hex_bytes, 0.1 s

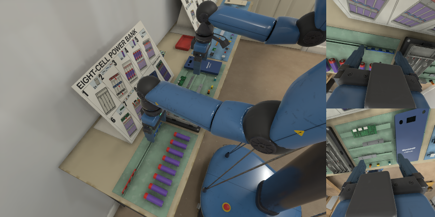R 133 522 643, 0 100 0, 42 0 91, 94. L -64 595 362, 0 100 0, 43 0 90, 92. Base. Camera 626, -5 79 61, 100 7 0

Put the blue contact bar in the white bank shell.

80080080080080080000080080080080080080005E800800800
